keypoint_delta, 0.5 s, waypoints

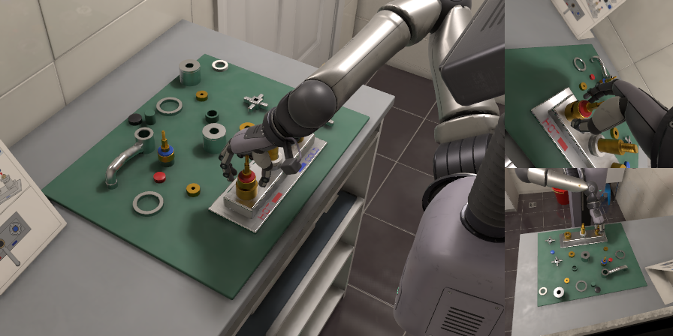R 0 734 707, 1 100 -1, -94 1 35, 42, tips 13 12 104, 20 66 105, 5 67 105, -8 35 53. Camera 815, 1 71 70, 100 -1 0

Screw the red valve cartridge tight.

R500500499491500570510500435t500500500i500500500m500501500r500499502
